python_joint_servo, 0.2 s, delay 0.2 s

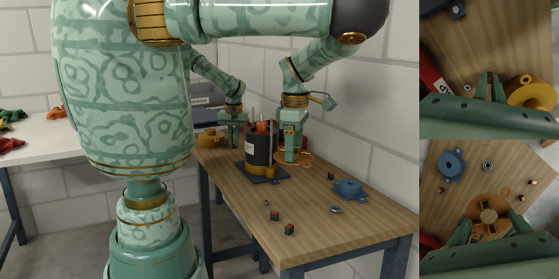R joints 96 43 -118 121 -127 80 -76, 371 -187 918, 0 -2 -100, -72 -69 1, 81. L joints 64 47 -98 106 83 -81 -36, 375 219 804, -1 0 -100, -81 59 1, 11. Torso joints 378. Base. Camera -77 -857 1243, 29 89 -34, 94 -33 -4
right.servo_j([1.678, 0.755, -2.057, 2.105, -2.217, 1.388, -1.324])
right.gripper.move(0.081)
left.servo_j([1.120, 0.819, -1.707, 1.853, 1.452, -1.413, -0.633])
left.gripper.move(0.011)
torso.move(0.378)
base.move(0.000, 0.000, 0.000)

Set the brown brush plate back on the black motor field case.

right.servo_j([1.851, 0.670, -1.920, 2.148, -2.028, 1.561, -1.333])
right.gripper.move(0.071)
left.servo_j([1.120, 0.819, -1.707, 1.853, 1.452, -1.413, -0.634])
left.gripper.move(0.000)
